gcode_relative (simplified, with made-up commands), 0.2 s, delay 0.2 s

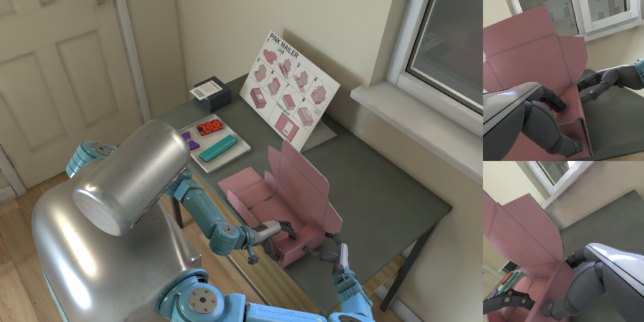R 530 -138 60, -20 96 -21, 97 17 -14, 77, tips 14 6 125, 21 97 126, 5 99 126. L 445 -95 56, 37 -40 -84, -93 -24 -29, 65, tips 14 -10 125, 20 -88 126, 4 -91 126. Base. Camera -59 -551 1173, 41 54 -74, 80 -61 0

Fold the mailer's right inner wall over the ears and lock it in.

T1 G91 G1 X-0.1 Y-0.4 Z0.0 A0.0 B0.0 C0.4 S73.6
T1 M100 (thumb) 1.3 3.7 -0.2
T2 G91 G1 X0.9 Y-1.6 Z-3.7 A0.9 B3.2 C0.1 S61.6
